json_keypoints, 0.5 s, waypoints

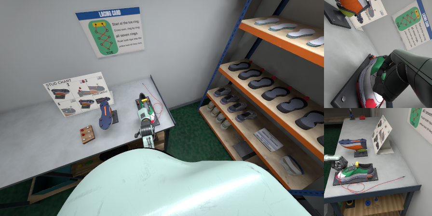R 565 -149 70, 35 -39 -85, 93 6 35, 0, tips 22 48 128, 25 66 130, 8 54 76, -13 52 68. Base. Camera 94 -36 822, 51 -28 -81, -48 -88 0
{"arm": {"points": [523.3, -102.2, 172.3, 555.7, -149.9, 66.5, 574.4, -148.7, 73.6], "thumb": [22.2, 47.9, 127.9], "index": [24.8, 65.8, 130.3], "middle": [8.5, 53.6, 76.1], "ring": [-13.5, 51.9, 67.7]}, "base": [0.0, 0.0, 0.000]}

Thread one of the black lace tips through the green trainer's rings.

{"arm": {"points": [518.5, -106.2, 193.0, 559.5, -104.7, 79.8, 577.6, -102.5, 88.1], "thumb": [25.2, 66.9, 116.9], "index": [29.0, 47.3, 118.1], "middle": [8.5, 53.2, 76.3], "ring": [-13.5, 52.1, 67.7]}, "base": [0.1, 0.0, 0.000]}
